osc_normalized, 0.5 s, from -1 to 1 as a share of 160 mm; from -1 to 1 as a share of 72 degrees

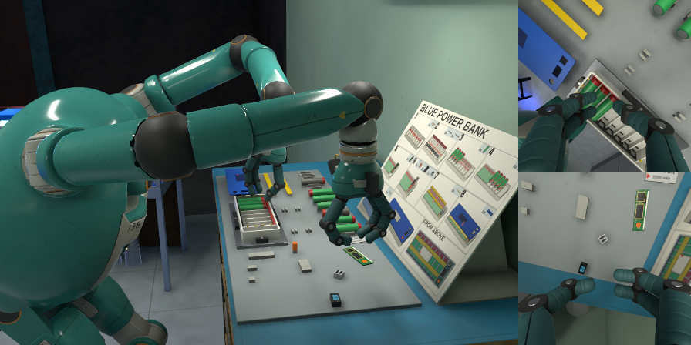R 615 -293 100, 2 -2 -100, 87 49 1, 22, tips 0 -21 130, 12 19 131, -12 19 131. L 434 33 67, -17 14 -97, 74 -63 -22, 22, tips 0 20 146, 12 -19 147, -12 -19 147. Base. Camera 512 -1047 481, -7 94 -32, 100 7 -2

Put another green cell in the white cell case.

[0.000, 0.000, 0.000, 0.000, 0.000, 0.000, 0.64, 0.000, 0.000, 0.000, 0.000, 0.000, 0.000, 0.000, 0.000, 0.000, 0.444, 0.343, 0.007, 0.002, -0.073, 0.799, 0.65, 0.000, 0.000, 0.000, 0.000, 0.000, 0.000, 0.000, 0.000, 0.000, 0.000, 0.000, 0.000]
